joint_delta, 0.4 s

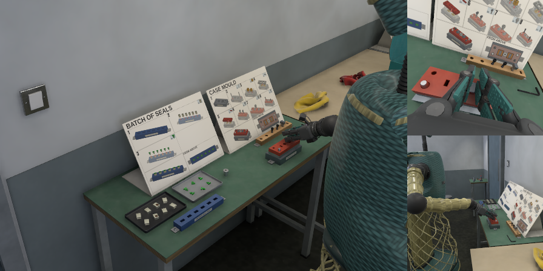R joints 69 59 81 129 5 52 81, 693 -149 89, 79 29 -54, 35 -94 0, 12. Torso joints 704. Base. Camera -655 904 1058, 78 -37 -50, -43 -90 0

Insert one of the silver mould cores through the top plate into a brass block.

R501500500500500501500512 B500500500
